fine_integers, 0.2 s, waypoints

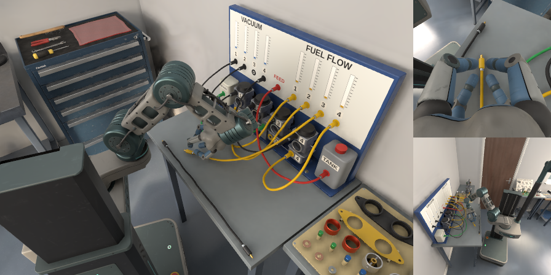R 130 -387 61, 49 53 -69, 20 -84 -51, 28, tips 0 -23 157, 23 0 157, 0 24 157, -23 0 157. Base. Camera -591 -283 800, 70 -14 -70, -26 -96 -7
13030,-38658,6149,-24607,-639,-7269,2816,0,-2330,15740,2330,0,15742,0,2386,15719,-2327,0,15714,0,0,0

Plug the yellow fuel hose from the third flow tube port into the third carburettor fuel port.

14300,-37207,3517,-24648,-694,-7186,2813,0,-2334,15738,2381,0,15713,0,2412,15731,-2392,0,15734,-3,0,-2
